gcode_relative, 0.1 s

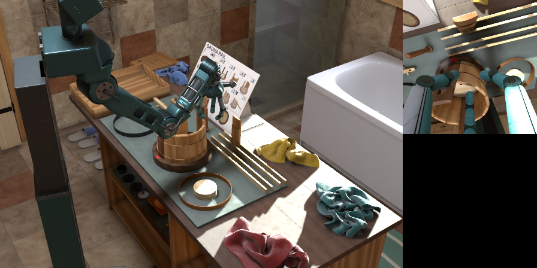R 528 201 1051, -4 -3 -100, -46 -89 5, 47, tips 0 -32 153, 27 16 152, -29 16 152. Base. Camera -20 -1516 2184, 23 79 -56, 96 -29 -1

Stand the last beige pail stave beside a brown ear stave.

G91 G1 X11.4 Y0.4 Z-1.0 A-0.6 B-1.0 C7.5 S47.9
